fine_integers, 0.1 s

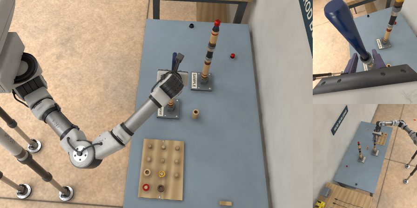R 779 96 303, 7 73 -68, 100 -9 0, 43. Base. Camera 725 -598 1267, -1 49 -87, 100 2 0
77887,9556,30315,-18185,-16703,-7991,4263,0,0,0

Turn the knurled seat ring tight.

77910,9621,30282,-14540,-19257,-6522,4263,-3,19,1
